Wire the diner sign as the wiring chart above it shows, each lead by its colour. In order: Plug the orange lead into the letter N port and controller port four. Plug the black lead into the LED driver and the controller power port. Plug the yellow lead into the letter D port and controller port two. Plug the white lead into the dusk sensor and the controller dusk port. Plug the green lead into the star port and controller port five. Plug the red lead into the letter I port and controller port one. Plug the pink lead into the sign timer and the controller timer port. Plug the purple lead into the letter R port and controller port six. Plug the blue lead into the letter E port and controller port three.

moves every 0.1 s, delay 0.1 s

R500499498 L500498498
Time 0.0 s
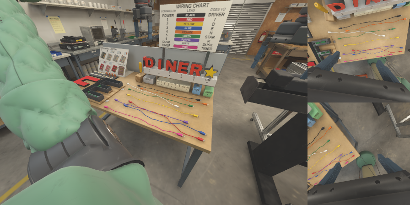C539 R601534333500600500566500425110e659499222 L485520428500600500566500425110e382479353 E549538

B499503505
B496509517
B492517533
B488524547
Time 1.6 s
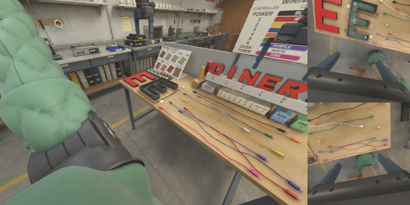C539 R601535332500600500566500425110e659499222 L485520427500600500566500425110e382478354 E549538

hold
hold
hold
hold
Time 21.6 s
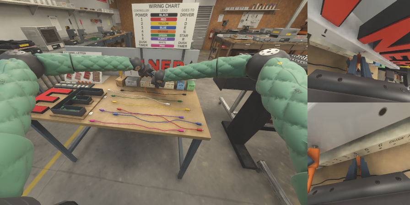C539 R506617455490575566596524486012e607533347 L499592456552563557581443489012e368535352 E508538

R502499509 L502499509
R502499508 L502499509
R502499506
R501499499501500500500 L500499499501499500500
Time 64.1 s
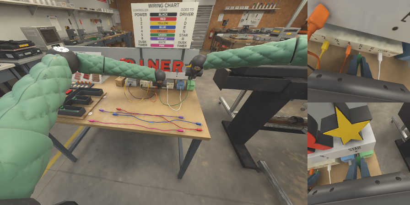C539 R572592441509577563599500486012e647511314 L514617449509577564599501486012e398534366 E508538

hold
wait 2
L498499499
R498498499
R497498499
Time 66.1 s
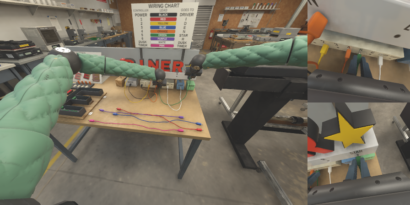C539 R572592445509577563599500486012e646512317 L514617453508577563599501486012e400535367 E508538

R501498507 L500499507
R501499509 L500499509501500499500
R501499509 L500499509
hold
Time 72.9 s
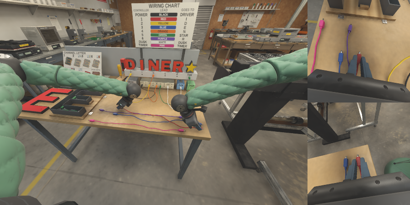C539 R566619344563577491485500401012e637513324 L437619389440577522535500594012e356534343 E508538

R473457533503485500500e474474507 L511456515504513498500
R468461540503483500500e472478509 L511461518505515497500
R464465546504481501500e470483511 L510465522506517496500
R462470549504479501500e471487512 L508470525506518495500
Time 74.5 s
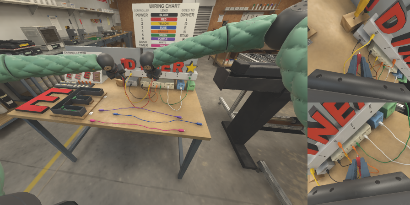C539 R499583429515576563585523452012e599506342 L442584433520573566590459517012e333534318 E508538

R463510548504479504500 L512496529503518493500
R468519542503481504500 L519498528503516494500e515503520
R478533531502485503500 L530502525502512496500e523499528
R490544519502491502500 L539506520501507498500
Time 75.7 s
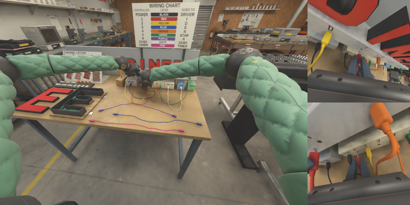C539 R481617454487573567595529486012e589534351 L474592455547566558586450488012e354535340 E508538

hold
hold
hold
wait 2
R501497498
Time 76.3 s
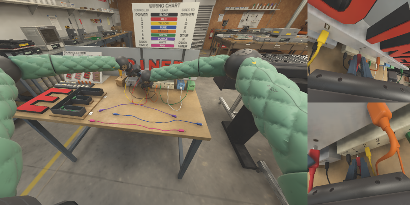C539 R481617454487573567595529486012e589534351 L474592455547566558586450488012e354535340 E508538

hold
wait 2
L501498499
R500499500 L501498500
R501499502 L502498502
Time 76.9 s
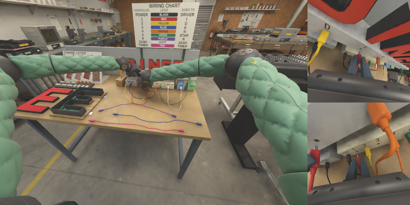C539 R481617454487573567595529486012e589534351 L474592455547566558586450488012e354535340 E508538

R501498504 L502498503
R501498504 L502498504
R501498504 L502498504
R502498504 L502498504
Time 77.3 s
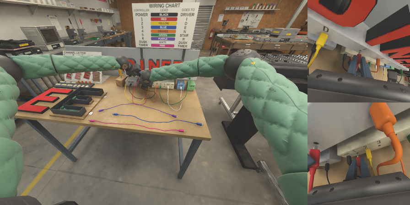C539 R481617456487573567595529486012e589534352 L474592457547566558586450488012e355535341 E508538

R501498503 L501498504
R501498504 L501498505e510500508
R502498505 L501498505
R502498506 L502498506
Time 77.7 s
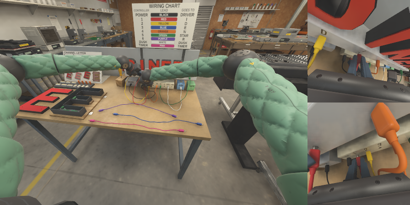C539 R482617458487574566595529486012e588535352 L474592459547567557586450488012e356534343 E508538

R502498508 L502498508
R502498508 L502498509
hold
R501498504 L501498505
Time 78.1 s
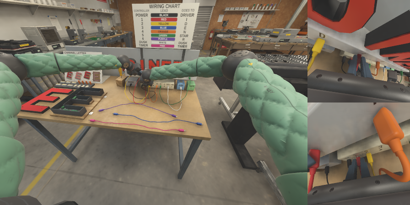C539 R482617460487574566595529486012e587535353 L475592461547568557586450488012e357534344 E508538

hold
hold
R501498501 L501498502
R501498498501500500510 L500498499502499500510
R501498498501500500509 L500498498501499500509
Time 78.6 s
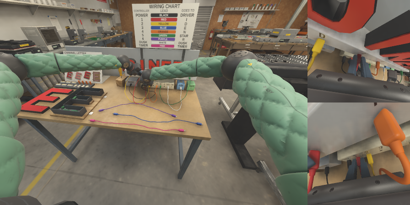C539 R482617460487574566595529487012e588535353 L475592461547567557586450488012e357534343 E508538

hold
L501498498
R500496496
R501490491 L499494495
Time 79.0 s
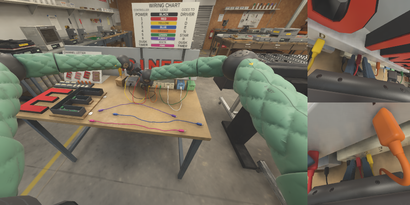C539 R482617459487573567595529487021e588535352 L474592460547567558586450488022e356534342 E508538

R503483485 L496491492
R506472476 L493486488
R508466467 L490483483
R513462458499504499500e516473490 L484483476500496502500
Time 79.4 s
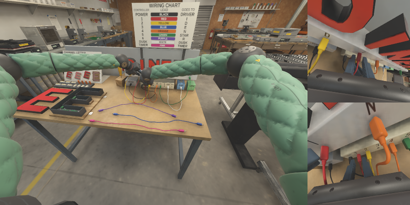C539 R483609451487573567595529487021e595527349 L472588456547567558586450488021e352533338 E508538

R518464451499508498500e514471489 L478486469500492504500
R522471447498513497500e509473490 L472493461500487507500
R528480444498518495500 L468499454499483509500
R531488443497522494500 L465504450498479510500
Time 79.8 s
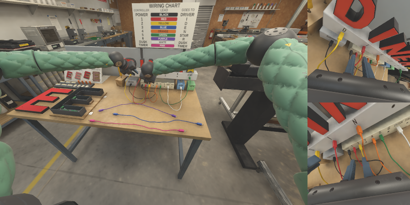C539 R491595431499574567593526473021e602513343 L461584443533569564590457501021e343530329 E508538

R533494443496525495500 L463508448497476510500e486498484
R534498443496526495500 L462509448496475510500e491497488
R535501442496526496500 L462510448495475509500e491499489
R534503442495526496500 L462510448495474508500e494500492
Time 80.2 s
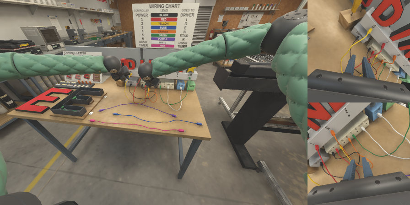C539 R504593408526576560579518442021e604505340 L445588422501574567589469533021e336529321 E508538

R533505443495526496500 L463511448494474508500e495500494
R532506444495527497500e500500500 L463511449494475507500e495502494
R531506444496527497500e503502500 L464512449494475506500e495504494
R531507443496526497500e505504500 L464512448494474506500e495505494
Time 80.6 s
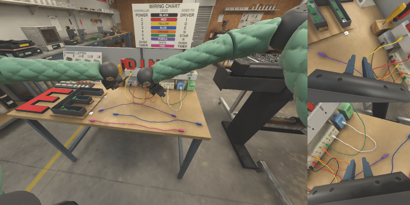C539 R518596384548578541553511416021e606503338 L429593400471578556573481565021e332530316 E508538

R532510443495526498500e500490496 L464513447493474507500e495507493
R531512443495527498500e499488495 L464516447493474507500e494509493
R529515445496527498500e505502499 L465519448494475506500e493511492
R526521450496524498500 L470523453495477505500
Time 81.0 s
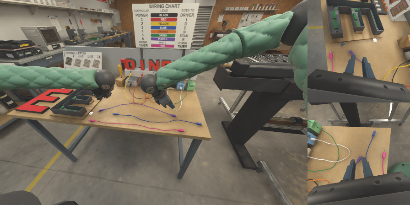C539 R530600360561577515518505402021e609499336 L413599379447578534545492589021e328534311 E508538

R524526457496521498500 L474528460495479504500
R517529469497516499500 L482529472496484503500
R511529479498511500500 L488528481497489501500
R507521487499507500500 L493521488498493500500
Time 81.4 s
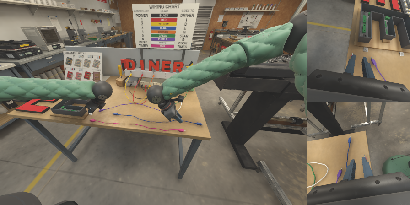C539 R539612345564577495491501400021e613508338 L403611364437576514520499598021e325541308 E508538

R504512492499504500500 L496512493499496500500
R502505495 L499505495
R501501498500501500500
hold
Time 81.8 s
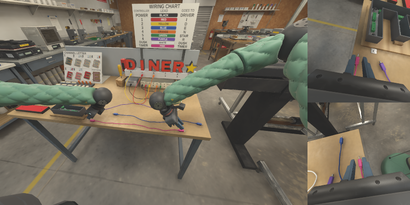C539 R540617342564576491486500401021e614511338 L401617362437577510515500599021e324542308 E508538

hold
R501506499500501500500 L501505500500498500500
R501512499500502500500e496510505 L501511500500496500500e506500512
R501515500e495511506 L501515500
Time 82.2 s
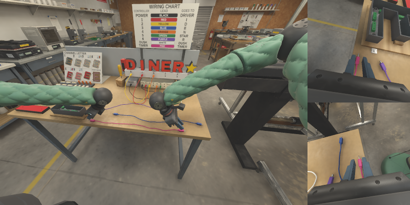C539 R540619342564576490485500401021e613513340 L401619362436577508513500599021e325542310 E508538

R501513500e496511506 L501514499500499500500
R501511499e496511506 L501511498
R501508498e497510505 L501507498
Re498507503 L500503499
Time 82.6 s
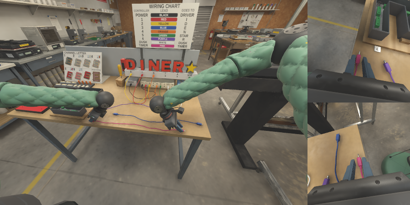C539 R540625342564576490484500401021e612516341 L401625362436577507512500599021e326543311 E508538

R500501499
L501498499
R501499499500500501479 L501498499500500500479
hold
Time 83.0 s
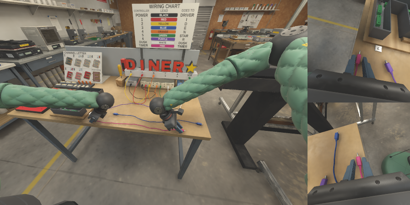C539 R540625342564576490484500401021e612516341 L401625362436577507512500599021e326543311 E508538

hold
hold
hold
hold
R499488499 L502488498
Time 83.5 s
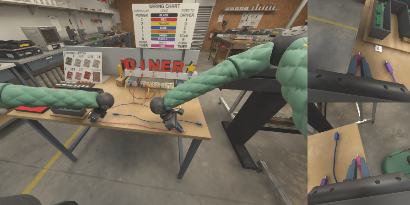C539 R540625342563577490484500401012e613516341 L401625362436577507512500599012e326543311 E508538

R499477500 L505477499
R503467508500496500500 L516466505500504500500
R508462517500491500500e506476488 L529462512500509501500
R513461525500487500500 L540461519500513501500
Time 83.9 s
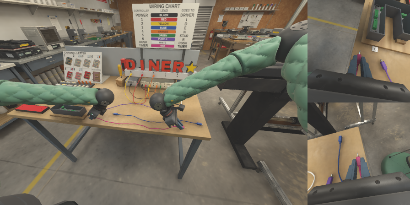C539 R541615345564577492488500401012e616508337 L406615364437577510516500599012e329538314 E508538

R516462531501484500500 L547463523500515500500e530473535
R518465535501482500500 L553467526500518500500e536473538
R519469537500481499500 L556472527501519500500e539476538
R520474539500481499500 L558479528501520500500e541481538
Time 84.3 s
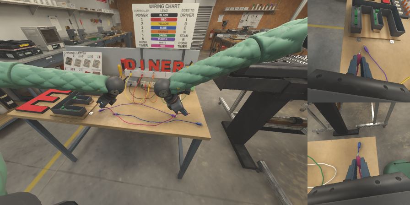C539 R547600359563577508512500401012e622499328 L426601374440576524538501592012e343527329 E508538

R521477542501480500500 L561483530500520500500e544483538
R521481542501480500500 L562488531500520499500e546488536
R522483542501479500500 L563491532500521499500e545490533
R521485542501479500500 L562494531500521500500e545492531
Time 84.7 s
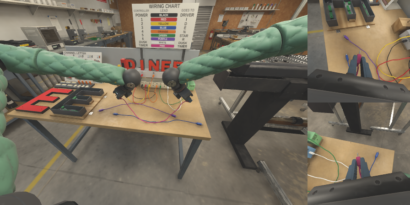C539 R556592377559577526540500408012e631495320 L451595387450577540564501577012e362520344 E508538

R520487541500480500500 L561495530501520500500e543496528
R520488543500479500500 L563497530501521499500e545500527
R521488543501479501500 L563498531500521499500e542500524
R521490542501480501500 L563499531500521499500e543503523
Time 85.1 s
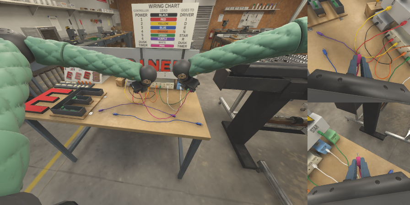C539 R564587395549577541566499424012e640496313 L477594400464577553583501555012e379517354 E508538

R520491541501480500500 L562500531501520499500e541505521
R519493541501480500500 L560501530501520499500e540507519
R518495539501480500500 L559502530500520499500e539510518
R517497539500481501500 L558503531500520499500e539511517
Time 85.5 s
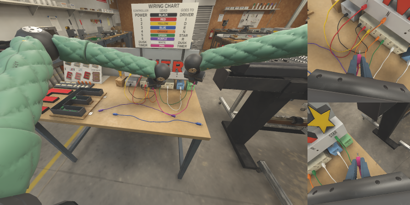C539 R572583413535577554584499446012e648500308 L503594413481577561596501529012e395518361 E508538

R516500538500481501500 L556504532501519499500
R514507536501482500500 L552507532501518499500
R512515534501483500500e504522508 L548511532500517499500
R507528529501486501500e499523513 L537515532500515499500
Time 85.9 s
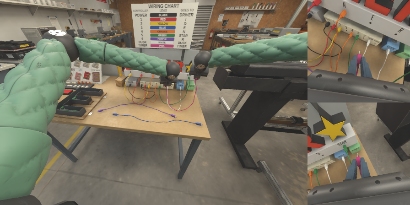C539 R579585429519577561596499471012e652507307 L527597427498577564600501502012e410522367 E508538

R502540521500490501500 L524520530501511499500
R498546514500493500500 L513523527501507499500
R497545508500495500500 L505524523501504500500
R497540504 L501524517
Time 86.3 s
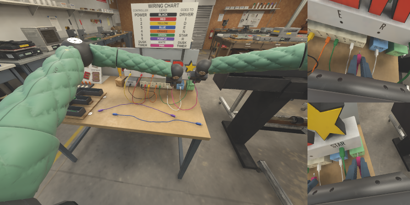C539 R580602438510577563599499484012e652516312 L538606439508577563599500488012e417529370 E508538

R498534501 L500525512500501500500
R499525500 L500520508
R499516500e494512510 L499514505
R499507499e494507508 L499505502
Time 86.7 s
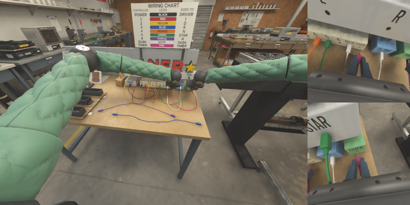C539 R580615439509577563599500486012e651523315 L539616444508577563599501486012e419535371 E508538

Re494504507
hold
hold
L499499499
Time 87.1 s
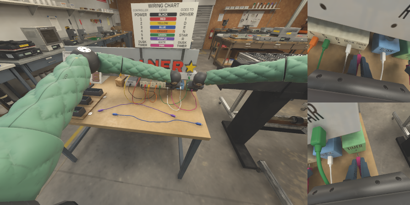C539 R580617439509577564599500486012e651522315 L539617445508577563599501486012e419536371 E508538

hold
R498498499 L498499499
R497498499 L497499499
L497499499
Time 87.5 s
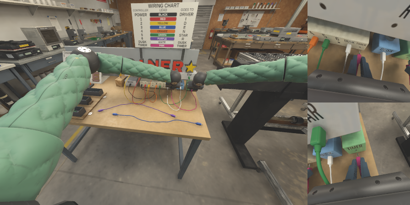C539 R580617439509577563599500486012e650522315 L538617445508577563599501486012e419536371 E508538

hold
hold
hold
R499499501 L499498500
R499499503 L499497502
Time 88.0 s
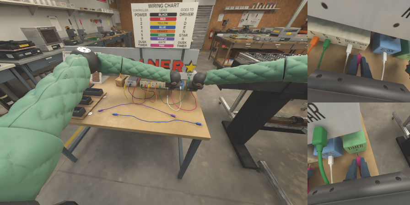C539 R580617439509577563599500486012e650522316 L538617445508577563599501486012e419536371 E508538

R499498504 L499497504
R500498504 L499497505
R500498504 L500498505
R500498505 L500498505
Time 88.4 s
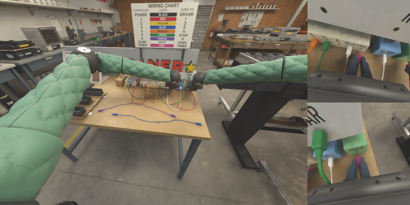C539 R580617441509577563599500486012e649523317 L538617447508577563599501486012e419536371 E508538

R500498505 L500498504
R500498505 L500498504
R500498506 L499498506
R500498507 L500499507501500499500
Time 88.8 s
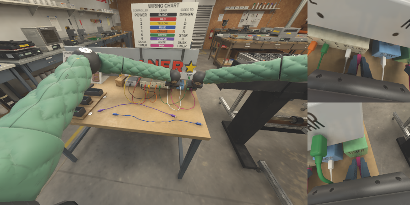C539 R580617443509577563599500486012e648523318 L539617449508577563599501486012e420536372 E508538

R500498507 L500499507
R501498508 L500499507
R501498509 L500499509
R501499508 L500499509
